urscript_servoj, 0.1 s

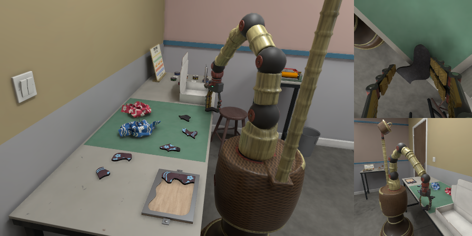R joints 72 8 41 86 0 45 66, 201 -523 29, 0 0 -100, 67 -74 0, 78. Torso joints 121. Base. Camera 346 977 653, 5 -90 -43, -100 -8 5
servoj([1.2556, 0.1317, 0.7181, 1.5024, -0.0038, 0.7871, 1.1527])
rq_move(104)
set_torso([0.121])
set_base([0.000, 0.000, 0.0000])

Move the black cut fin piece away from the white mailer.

servoj([1.2533, 0.1370, 0.7208, 1.5005, -0.0037, 0.7811, 1.1552])
rq_move(107)
